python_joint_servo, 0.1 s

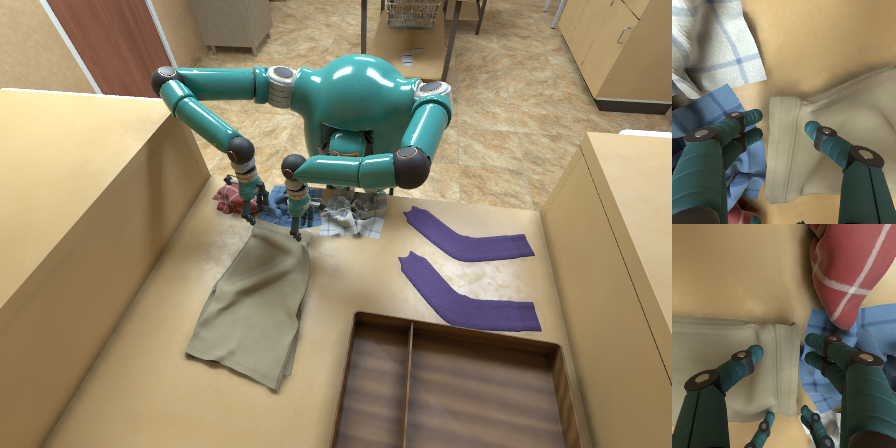R joints 107 81 -95 132 90 -70 -107, 376 -229 70, 8 0 -100, -100 1 -8, 46, tips 0 -32 146, 12 31 147, -12 31 146. L joints 109 24 -86 101 -92 77 99, 381 -79 44, 9 -1 -100, 100 -1 9, 46, tips 0 32 145, 12 -31 147, -12 -32 147. Torso joints 459. Base. Camera 991 252 878, -60 -22 -77, -28 96 -5
right.servo_j([1.860, 1.418, -1.666, 2.304, 1.564, -1.216, -1.862])
right.gripper.move(0.046)
right.move_thumb(0.000, -0.032, 0.146)
right.move_index(0.012, 0.031, 0.147)
right.move_middle(-0.012, 0.031, 0.146)
left.servo_j([1.901, 0.426, -1.507, 1.757, -1.601, 1.347, 1.721])
left.gripper.move(0.046)
left.move_thumb(0.000, 0.032, 0.145)
left.move_index(0.012, -0.031, 0.147)
left.move_middle(-0.012, -0.032, 0.147)
torso.move(0.459)
base.move(0.000, 0.000, 0.000)

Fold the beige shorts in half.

right.servo_j([1.825, 1.413, -1.694, 2.295, 1.515, -1.183, -1.863])
left.servo_j([1.891, 0.421, -1.516, 1.744, -1.612, 1.339, 1.713])
left.move_index(0.012, -0.032, 0.147)
left.move_middle(-0.012, -0.031, 0.146)
base.move(0.000, 0.000, -0.001)
